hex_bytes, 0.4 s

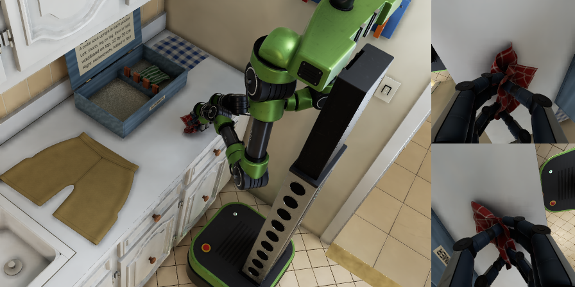R 203 1491 1380, -21 96 18, 64 28 -72, 0, tips 0 -7 142, 12 7 144, -12 8 145. L 149 1492 1331, -9 95 28, -67 -27 70, 0, tips 0 5 142, 12 -7 144, -12 -7 145. Base. Camera 1539, 12 77 63, 99 -15 0

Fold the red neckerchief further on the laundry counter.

7FC8038027E5800800FFF8008008008008008008008008008057FC8047F9809803FEE800800800800800800800800800800800800
